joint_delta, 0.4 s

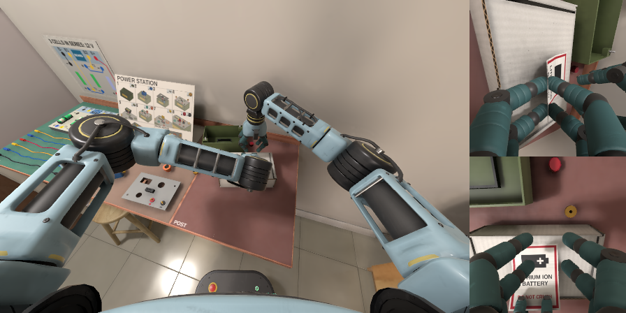R joints 73 12 -66 65 63 -98 137, 575 -66 914, 6 0 -100, 0 -100 0, 32, tips 18 -24 131, 19 24 131, -19 24 131, -19 -24 131. L joints 89 9 -105 106 -137 84 105, 485 -45 907, 67 -1 -74, 74 0 67, 0, tips 19 5 130, 19 -6 129, -19 -5 130, -19 6 131. Torso joints 672. Base. Camera 132 1 1368, 65 1 -76, 1 -100 0

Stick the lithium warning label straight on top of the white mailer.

R471476486489477533515501t500500501i500500500m500500501r500500501 L484512532462586469437500t500486492i500517491m500519489r500475484 B500500500
